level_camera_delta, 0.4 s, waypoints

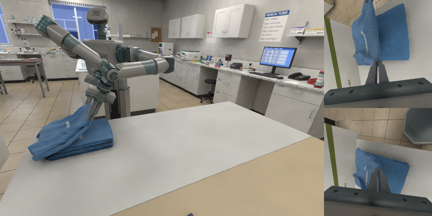R -452 366 926, -35 88 -32, 80 46 39, 6. L -350 366 716, -46 88 -7, 80 45 39, 6. Base. Camera 555, 1 38 92, 100 -4 0

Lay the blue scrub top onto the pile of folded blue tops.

R549564523507504503498 L549564523492496496498 B500500500
